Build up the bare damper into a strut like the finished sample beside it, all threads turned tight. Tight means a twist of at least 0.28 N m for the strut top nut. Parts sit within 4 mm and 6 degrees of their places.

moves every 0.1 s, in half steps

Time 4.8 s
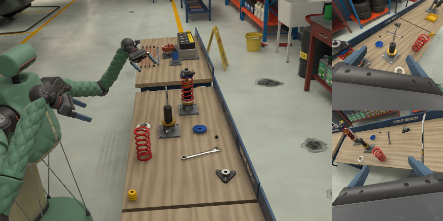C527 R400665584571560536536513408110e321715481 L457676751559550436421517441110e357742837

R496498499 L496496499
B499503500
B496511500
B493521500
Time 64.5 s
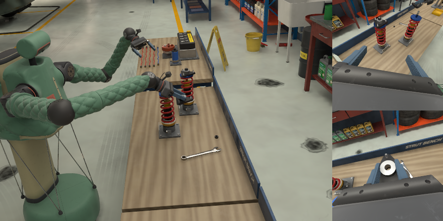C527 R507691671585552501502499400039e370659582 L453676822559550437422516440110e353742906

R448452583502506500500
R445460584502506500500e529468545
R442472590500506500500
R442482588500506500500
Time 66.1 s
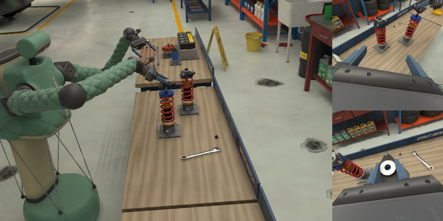C527 R486684707585553499499500400039e379649597 L453676822559550437422516440110e353742906

R498506498
R498512498
R498520500
R496528499
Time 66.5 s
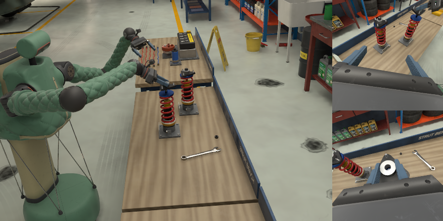C527 R486689707585553500501500400039e380651596 L453676822559550437422516440110e353742906

R496534499e511520506
R497536497
R497526497
R496518499
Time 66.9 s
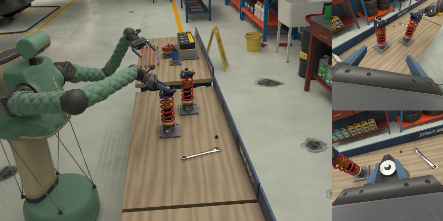C527 R486696707585553500500500400039e380655596 L453676822559550437422516440110e353742906

R496504499
hold
hold
R498498498500500500513
hold
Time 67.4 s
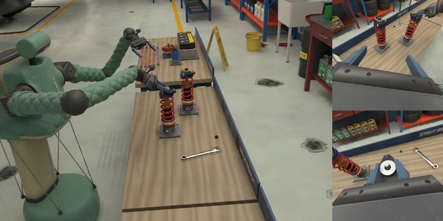C527 R486697707585553500500500400044e381656596 L453676822559550437422516440110e353742906

hold
hold
R494496499
R486490499
R474480498
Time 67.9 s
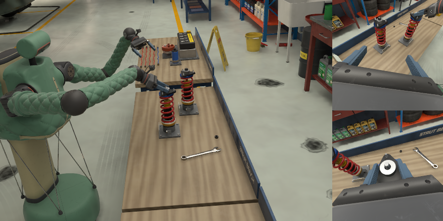C527 R485696707585553500501500400052e380656595 L453676822559550437422516440110e353742906

R453466498
R442452496e482472488
R459442491501500504500e483464494
R491438484500500510500
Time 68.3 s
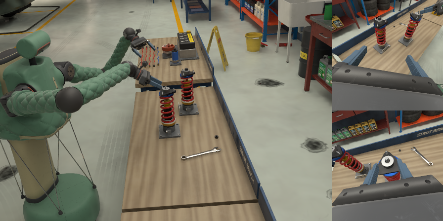C527 R476687706585553500500500400052e376650592 L453676822559550437422516440110e353742906

R538444477499500514500
R569450472501502516497
R589458468501502516497e522490533
R593468465501502516500e527494538
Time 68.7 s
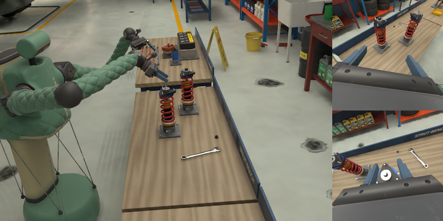C527 R489678701578563500500500400049e377645595 L453676822559550437422516440110e353742906

R594480463501502515496e532506542
R597490459501502515493e539516547
R597498459499502514500e544520554
R598500462499502514495e546522561
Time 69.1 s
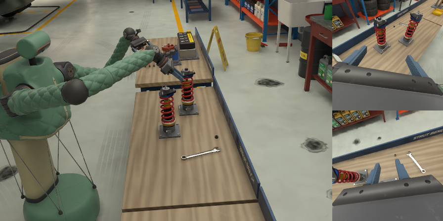C527 R510676693570572499498500400042e383646603 L453676822559550437422516440110e353742906

R594508463501502516500e549526568
R592516462501502516496
R587534465501502515500
R580554470499502512500
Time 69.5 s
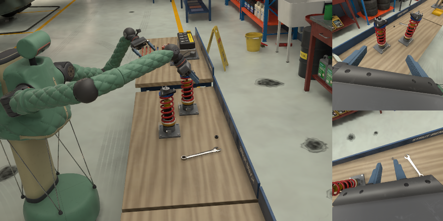C527 R530680685560580499497500400033e392651616 L453676822559550437422516440110e353742906

R564576477500500508500
R551588482500500502500
R533602489
R519604496
